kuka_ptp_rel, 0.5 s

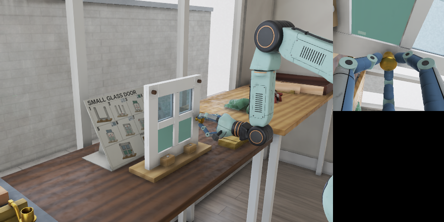R joints 3 58 118 -17 -93 15, 595 42 146, 97 25 0, 6 -26 96, 24, tips 0 -20 146, 17 10 146, -17 10 146. Torso joints 286. Base. Camera -266 849 525, 78 -56 -28, -58 -81 1

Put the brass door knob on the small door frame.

PTP_REL {A1 0.06, A2 0.05, A3 -0.02, A4 -0.20, A5 -0.09, A6 57.98}
GRIP(9.4)
